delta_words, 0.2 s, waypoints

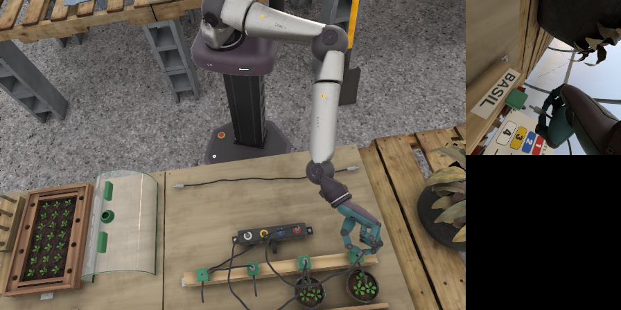R 236 810 143, -14 21 -97, 99 0 -15, 1, tips 19 35 106, 19 56 108, 6 46 63, -10 43 55, -22 42 50. Base. Camera 958, -10 87 49, 99 11 0

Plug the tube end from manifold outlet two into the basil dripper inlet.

R left 1 down 11 near 1 tipaway 0 close 1t500508496i502491495m500500500r500500500l501500500 B500500500
